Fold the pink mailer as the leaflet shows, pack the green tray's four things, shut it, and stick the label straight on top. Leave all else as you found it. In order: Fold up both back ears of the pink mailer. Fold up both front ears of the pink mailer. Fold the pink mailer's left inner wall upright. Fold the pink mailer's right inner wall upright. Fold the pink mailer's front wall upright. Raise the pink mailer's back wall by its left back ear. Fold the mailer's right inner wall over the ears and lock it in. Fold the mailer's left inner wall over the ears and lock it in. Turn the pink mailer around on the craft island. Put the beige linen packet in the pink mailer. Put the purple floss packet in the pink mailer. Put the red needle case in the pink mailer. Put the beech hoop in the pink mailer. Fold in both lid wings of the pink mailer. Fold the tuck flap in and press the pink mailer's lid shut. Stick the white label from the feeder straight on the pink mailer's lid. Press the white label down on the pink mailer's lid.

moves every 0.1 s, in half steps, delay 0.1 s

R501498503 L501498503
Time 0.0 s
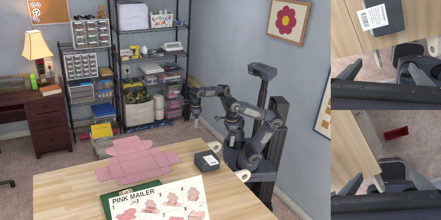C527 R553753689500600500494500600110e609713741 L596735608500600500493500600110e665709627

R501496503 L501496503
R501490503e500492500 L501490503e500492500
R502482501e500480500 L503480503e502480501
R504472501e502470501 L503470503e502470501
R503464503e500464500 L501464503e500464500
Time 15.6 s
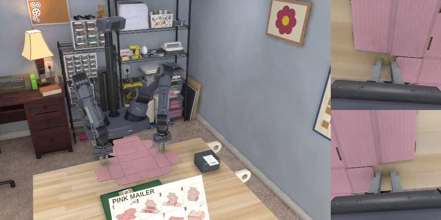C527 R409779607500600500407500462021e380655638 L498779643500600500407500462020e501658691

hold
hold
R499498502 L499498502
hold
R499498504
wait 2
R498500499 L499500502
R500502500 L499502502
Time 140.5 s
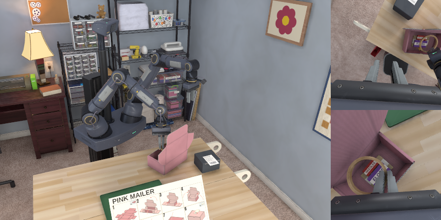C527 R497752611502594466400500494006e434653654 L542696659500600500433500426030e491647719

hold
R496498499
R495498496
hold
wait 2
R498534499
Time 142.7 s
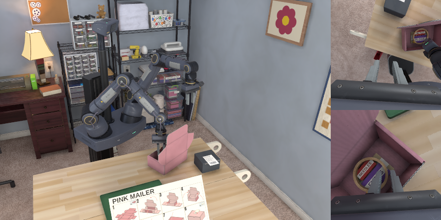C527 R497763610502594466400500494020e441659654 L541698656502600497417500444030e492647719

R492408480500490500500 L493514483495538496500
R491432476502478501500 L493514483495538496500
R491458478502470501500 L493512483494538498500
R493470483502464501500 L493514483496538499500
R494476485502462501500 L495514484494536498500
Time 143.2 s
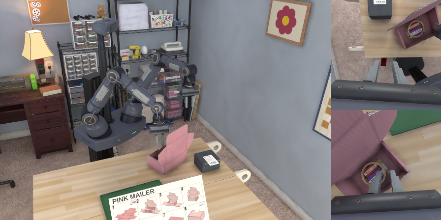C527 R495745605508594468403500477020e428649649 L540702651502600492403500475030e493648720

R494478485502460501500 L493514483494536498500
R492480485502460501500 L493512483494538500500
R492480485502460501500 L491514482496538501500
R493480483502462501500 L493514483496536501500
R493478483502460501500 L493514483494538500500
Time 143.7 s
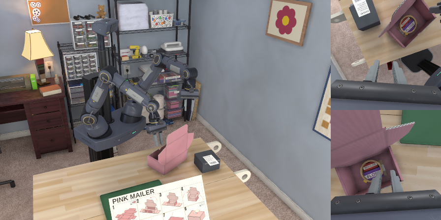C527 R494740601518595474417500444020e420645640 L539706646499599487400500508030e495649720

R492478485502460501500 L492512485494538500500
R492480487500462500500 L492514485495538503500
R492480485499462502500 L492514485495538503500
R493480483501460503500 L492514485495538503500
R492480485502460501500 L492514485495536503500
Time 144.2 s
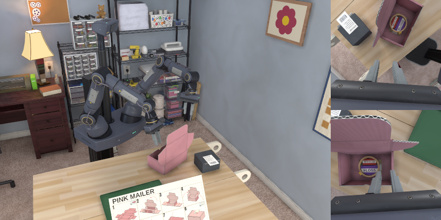C527 R492735597524595482442500419020e412644631 L537710642492598484409500542030e499652718

R491480484502460501500 L491512484495536503500
R490480486501460503500 L492512487496532501500
R492478485499460502500 L493510489496526501500
R492480485499462502500 L496506494497516501500
R490480486501462503500
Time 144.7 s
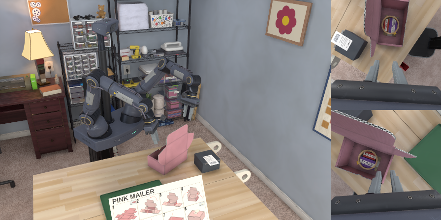C527 R491729593527596493475500403020e406645623 L536714638486597483425500566030e503656716

R490480486501462503500
R491480484500460500500
R491480484500460500500
R491480484499460502500
R490480486499460502500
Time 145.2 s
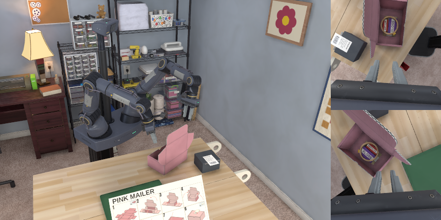C527 R489724588526596503510500400020e403647617 L536714638485597483426500567030e503657715

R490480486499460502500
R489480484499460502500
R489480484499462502500
R489480484499460502500
R490480486497460501500
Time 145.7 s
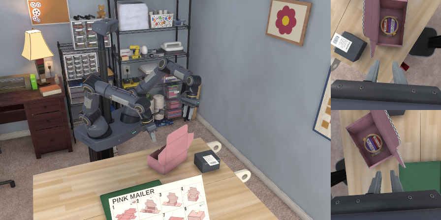C527 R486720584522597511544500410020e403650613 L536714638485597483426500567030e503657715

R490480486497460501500
R488480485497462501500
R489482484499466502500
R492484487499472502500
R494490494500482500500
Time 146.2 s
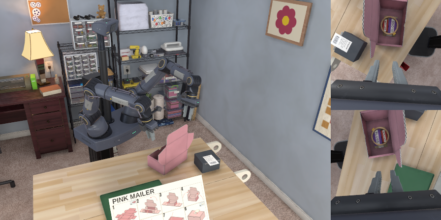C527 R484715580516597517571500430020e405653609 L536714638485597483426500567030e503657715

hold
R497498501
hold
hold
hold
hold
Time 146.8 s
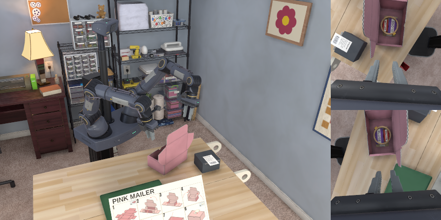C527 R483714579515597517575500434020e406654608 L536714638485597483426500567030e503657715

R499500504
hold
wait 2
Le510510501
Le519518506
Le526522511
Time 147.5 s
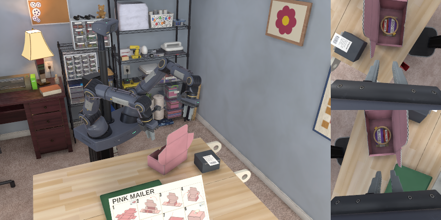C527 R483714580515597517575500434020e406654608 L535714638485597483426500567030e504657716

Le528524510
Le530528510
Le529530508
Le529532508
Le528532505
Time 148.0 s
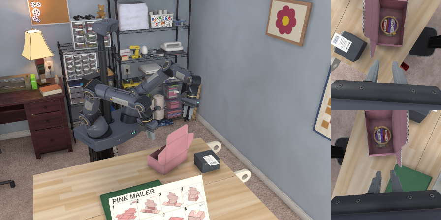C527 R483714580515597517575500434020e406654608 L536714638485597483426500567030e510663719

Le528534503
hold
hold
hold
hold
Re499506491
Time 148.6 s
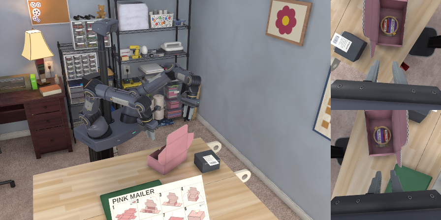C527 R483714580515597517575500434020e406654608 L536714638485597483425500567030e515669720

Re494514479
Re491520472
Re489522469
Re490522467
R499498504e492526468 Le505508497
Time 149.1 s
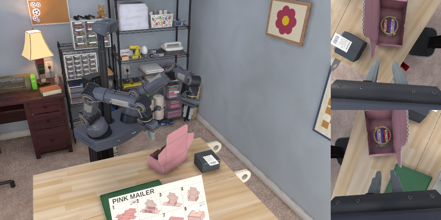C527 R483714580515597517575500434020e403657603 L536714638485597483426500567030e515669720

Re494528468
Re496530469
R497498501e496532467
Re498534468
Re499534470
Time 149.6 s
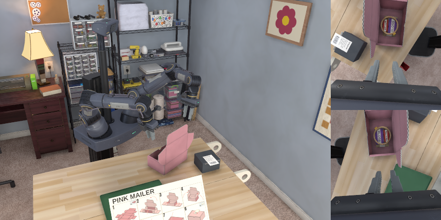C527 R484714580515597517575500434020e400664595 L536714638485597483426500567030e516669720

Re503528478
hold
hold
R500500500500500500510 L500500500
R513514494499500502500 L510514489502500501500
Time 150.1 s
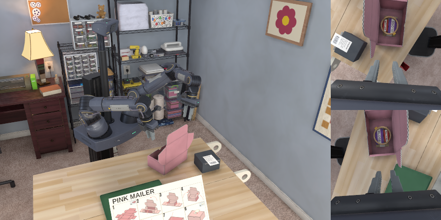C527 R484714580515597517575500434020e400669591 L536714638485597483426500567030e516669720

R530530485 L523530476
R545546479501500503500 L532546462503500503500
R548554478503502503500 L533556458503500503500
R541564484 L524566461501500503500
R532570494499500502500 L510570470
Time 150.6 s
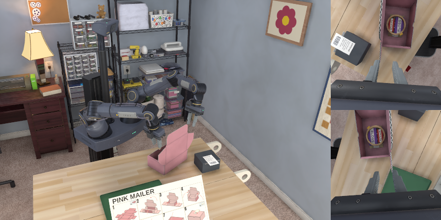C527 R493725575513597519574503433030e410676590 L542725630483597486426497567030e518677710

R517564506 L498564480500500500500
R509554511e508528488 L492554491
R502534507 L492534497
hold
L497500501
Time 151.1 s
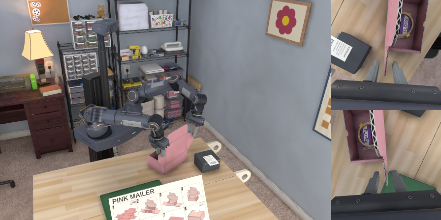C527 R497738575512598518574503433030e414683588 L542738626482597486426496567030e521683706

hold
R499498504500500500470 L497498501500500500470
hold
hold
R497498501
hold
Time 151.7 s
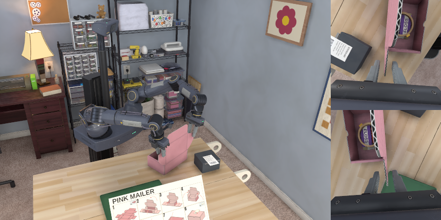C527 R497738576512598518574503433026e414683588 L542738626482597486426496567021e521683706

hold
R497498501500502500500 L497498501500498500500
R494498504500512500500 L495500503500488500500
R493498508500524500500 L492500504500478500500
R490498511500532500500 L489500507500468500500e502492520
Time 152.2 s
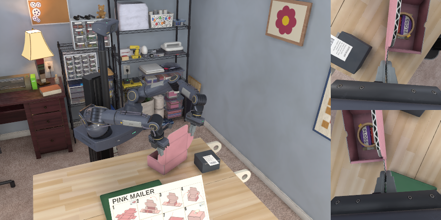C527 R497738576512598518572504431002e414682587 L542738626483597485424496564002e520683707

R490498511500536500500 L489500509500464500500e501490522
R492498512500538500500 L487500506500462500500
R492498512500540500500 L487500506502460501500
R493498515500540500500 L485500506503460499500
R493498515497540501500 L485500506503460499500
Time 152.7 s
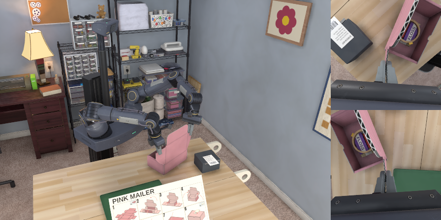C527 R495738578517598512547503412002e408677588 L540738627489598481407497537002e520678712

R495498515497538501500 L486500504503462499500
R496500513499538502500 L487500502503462499500
R496500513499538502500 L487500502503462499500
R497500514497538501500 L485500501503462499500
R497500514497538501500e501486511 L485500501503462499500e490486499
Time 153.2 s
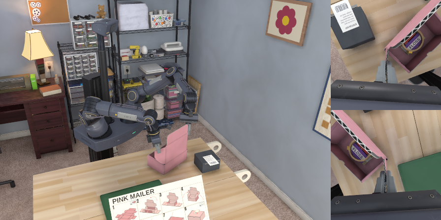C527 R494738581519598505514502401002e405671591 L536738628497598480400497503002e516672715

R499500515499538502500 L485500499503462499500
R499500515499538502500 L485500499502462501500
R499500515497538501500 L486500497502462501500
R501500515497538501500 L486500497503462499500
R502500513500538500500 L487500496503462499500
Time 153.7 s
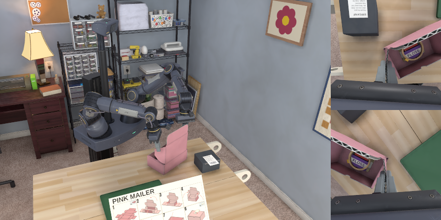C527 R494738585519598497479501402002e406666595 L533738628504598481405498469002e513667714

R504500512500538500500 L487500496503462499500
R504500512497538501500 L487500496502462501500
R504500512497538501500 L487500494502462501500
R504500512498538499500 L487500494501462498500
R502502513495536496500 L487502496497464495500
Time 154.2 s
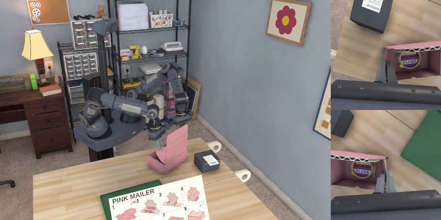C527 R495738588516598490447500416002e409662600 L530738626511598485421500438002e508663710

R497504516492532491500e499486515 L485504499492468491500e488486498
R492506516490522486500 L484506505489478488500
R489508513488510485500 L484508509487490487500
R487510513487506483500 L484508511486494485500
R485510512485506482500 L484510511485494482500
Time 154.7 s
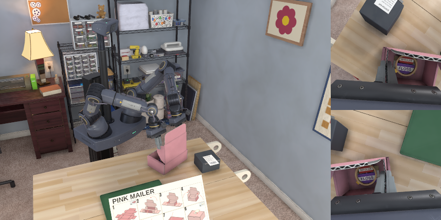C527 R495739591521595479429500430002e408658605 L527739626523595481438500422002e504658711

R483514513480504478500 L485514514482496477500
R480518514477502475500 L484516518479500474500
R478520516475498475500 L481520519478502471500
R477522513475498475500e497482527 L481522519478502471500
R477526513473498474500e509492518 L483524520477502469500e482490490
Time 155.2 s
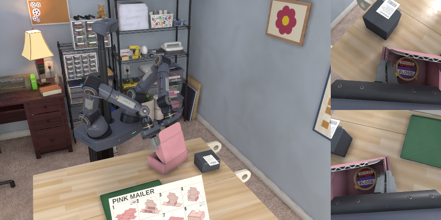C527 R491743595539583461428502431002e403650612 L523743630542584465439498421002e496651716

R480526510473498474500 L485526518479502470500e503506484
R482528509473498474500 L488528517477502469500
R483528507473498474500 L489528513477502469500
R485530506473498474500 L492528512477502469500
R488530504474500472500 L492530510476500471500
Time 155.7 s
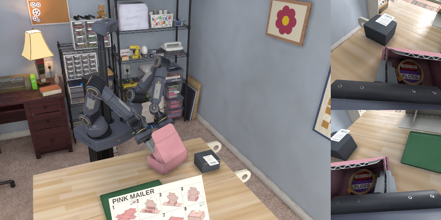C527 R487750598559560445431501427002e408652612 L519750634560560447435498424002e497653711

R491530503474500472500 L495530509476500471500
R492528504475502473500 L494528506475500473500
R495518503485502482500 L496518505485498482500
R497506501494502492500
hold
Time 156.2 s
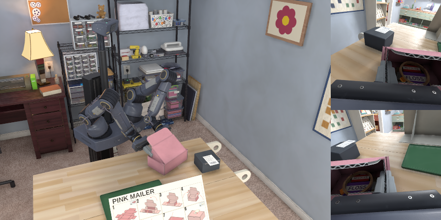C527 R485757600570533436432500426002e426668606 L517757635570533437433498425002e507670695

hold
hold
L499500502498500499500
R498498499498502499516 L499498502498500499516
hold
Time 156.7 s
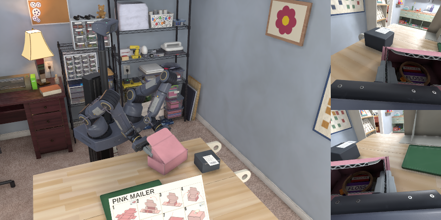C527 R485757600570533436432500426002e426668606 L517757635570533437433499425002e507670695

hold
R498498499501500498500
hold
R497500501
R479494506 L493494521
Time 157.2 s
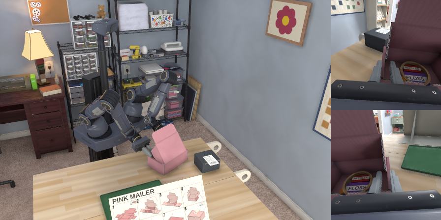C527 R485757599570532436432501426018e426668605 L517757635570532437434498425018e507670695

R444484511 L483484557
R425478498501498504500 L493478578503500503500
R428482469501496511500 L523482575509500510500
R450488456504494518500 L540488551515500518500e474432597
R477488467506492527500 L532488524521500524500
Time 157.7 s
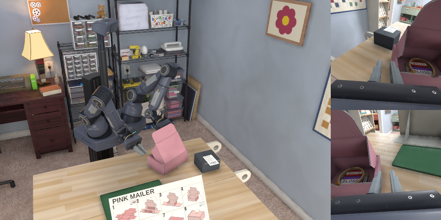C527 R471754596569536438434498425018e416663604 L519754650569538438434499425018e507663706

R494484481507488534500 L521484505526502528500
R503482491507486536500 L512482496528502530500
R505482491507488534500 L508482494526502530500
R506482494508488532500 L506484494525502527500
R506484496507490530500 L506486496523502525500e444470498
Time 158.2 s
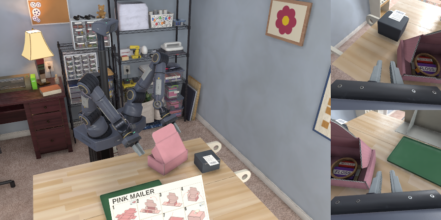C527 R470750591561559447444485418018e397648613 L525750650555567450433500426018e493647724

R503488497504490525500e490476543 L504488495520502522500e452476486
R503490499504492520500 L502486494515502518500e473488491
R500490500504492520500 L503488497514504515500e499498504
R500488500504492520500 L503492497514506515500e517508512
R501484503504490520500 L504496495514512515500e527512515
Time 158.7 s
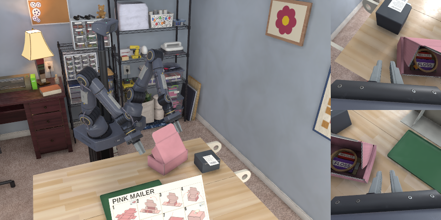C527 R471747591551574455455478413018e394642624 L526747648542582460431501428018e484643724

R501484503504488520500 L502496494515518513500
R497482508504484520500 L501496492513524511500
R489482513503478522500 L501498490509530510500
R483478524504472525500 L502500488508536507500
R480476533504468525500 L502502488507540504500
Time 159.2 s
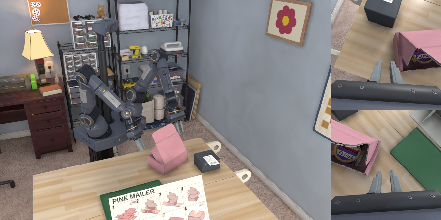C527 R470742592542584464473474407018e390640627 L527746646526589463418500443018e492647727

R479476537504468520500 L500504487504542501500
R479476537504466520500 L499506489502540501500
R479476537504466520500 L499506489502540501500
R478476535504466520500 L502506488500540500500
R477476537502466520500 L501506490500540500500
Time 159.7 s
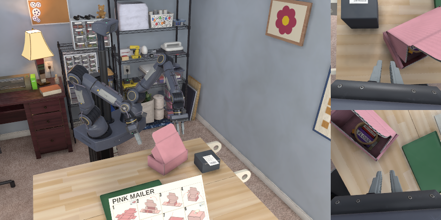C527 R466736602533592479506476403018e381640625 L528747642510591460403500476018e501653730

R481474538504466518500 L499506489500542500500
R490476543504466518500 L499504489500542500500
R507480549504468520500 L501506490500540500500
R526484560502468520500 L501506492500538500500
R547488573504466520500 L499506491500540500500
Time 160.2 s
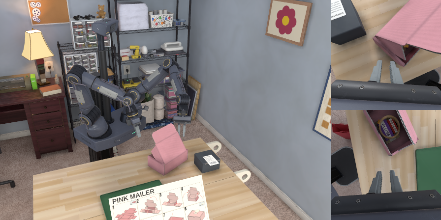C527 R464730613521597491538483409018e379640625 L528749639495591459401500513018e510661731

R558490579504466520500 L499506491500540500500
R566490581504466520500 L499506489500540500500
R566488581502468518500 L501506492500540500500e531544489
R564488581502468518500 L501506492501540498500e530542487
R551490568503472516500 L500506494501540498500
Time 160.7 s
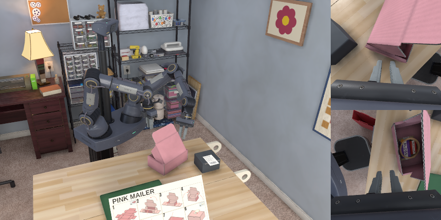C527 R481728632505600498565495424018e401644623 L529751637481591464412500547018e518671730

R529496539 L499504491500540500500
L498504493500534500500
R496498499501500498500 L497502495500518500500
hold
hold
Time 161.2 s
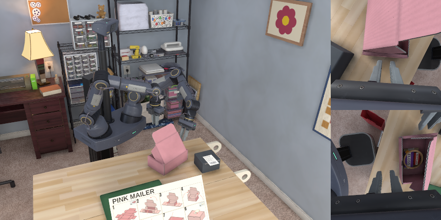C527 R487727639500600499573500431018e412647624 L529752635472591470427500569018e523679725

R498500499500500500500 L497498501
hold
hold
R496498499 L496496499
hold
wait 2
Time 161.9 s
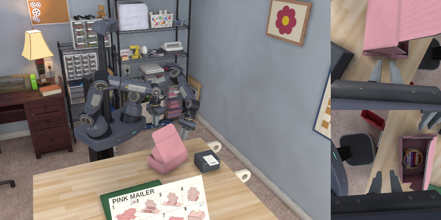C527 R487727639500600500573500432018e412647624 L529752635472591470427500568018e523679725

R502498494500500500522 L492512493500500500540
R508496490 L486524485500500500540
R511498487 L483530482500502500540
R510498489 L487526483501502498540
R508498490 L491524490501500498540
R508498488 L495520496500500500534
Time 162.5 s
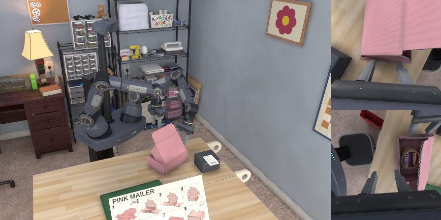C527 R489727637500600500573500431040e414648623 L527758632472591471428500569056e523681722

R510498489 L497518501
R512500489 L499518502
R510500489 L497520501
R513500485 L499524502
R526498473
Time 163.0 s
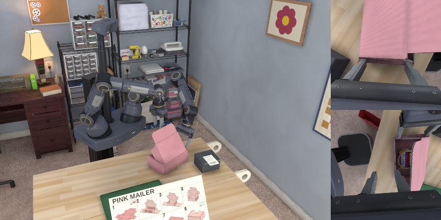C527 R492726634500600500573500432040e417650623 L526761631472591470428500569089e524683721

R538500462
R531504470
R510510491
R482528517
R458552537
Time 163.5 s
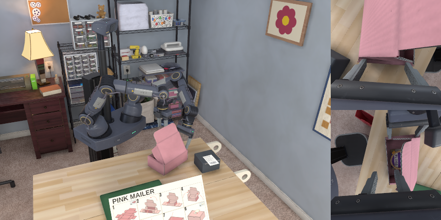C527 R498727628500600500573500432039e422653621 L526761631471591469428500569089e524684721

R452568543
R452576541
R459582535
R465584528
R471588522
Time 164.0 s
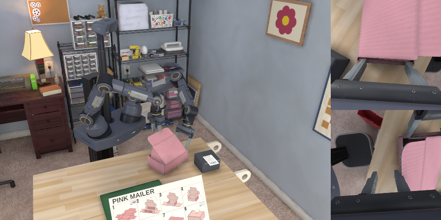C527 R488743638500600499573499432039e418651622 L526761631471591469428500569089e525684721

R478584516
R487556508
R495524503500502500500
hold
hold
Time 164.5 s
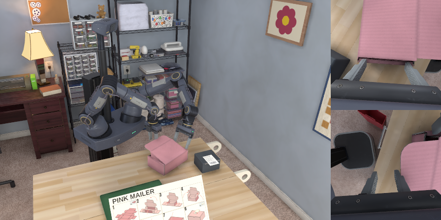C527 R483759642500600499573499432039e423654622 L526761631471591469428500569089e525684721

R496530499
R496560501
R499570497
R507560492
R513550485
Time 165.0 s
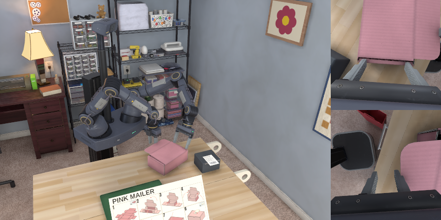C527 R483769642500600499573500431039e428657622 L526761631471591469428500569089e525684721

R517540480
R517502480
R514458484
R512432489
R511428491 L496524505
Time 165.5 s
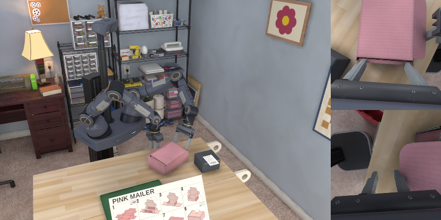C527 R486772639500600500573500431038e431661621 L526761631471591469427501569090e524684721

R515436486
R523454480
R539474467
R554490453
R560498446
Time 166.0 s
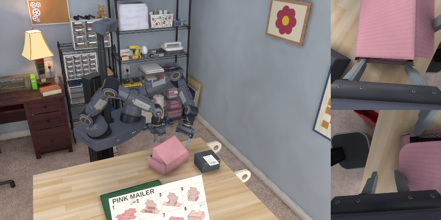C527 R491759634500600499573500431039e427658620 L527761631471591469427501569090e525684721

R552496452
R504488495
R456478538
R436456559
R442432552
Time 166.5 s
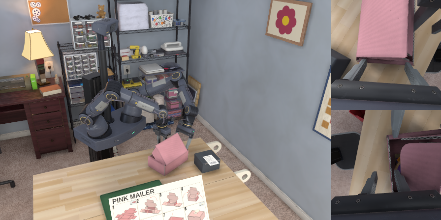C527 R496757630500600499573499431040e428659619 L527761631471591469427501569090e524683721

R464414532
R488404511
R524428479498500499500
R555454451494500494500
R571480433492500493500
